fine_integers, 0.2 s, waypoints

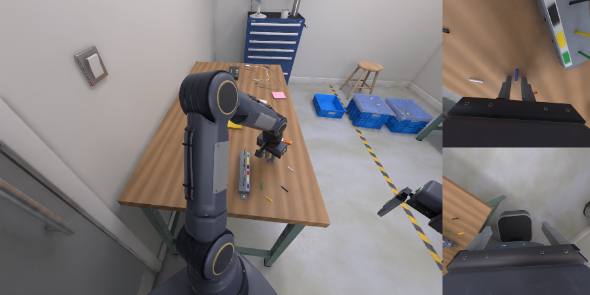R 443 -49 991, 0 0 -100, 0 -100 0, 110. L 480 376 819, 25 5 -97, -18 98 0, 20. Camera 18 68 1397, 39 58 -71, 83 -56 0
44291,-4916,99071,31399,-3,-31,11000,47979,37622,81920,-2652,28739,327,2027

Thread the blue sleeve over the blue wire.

44284,-4914,99073,31407,-2,-16,11000,47997,37592,81421,-2519,28741,318,27
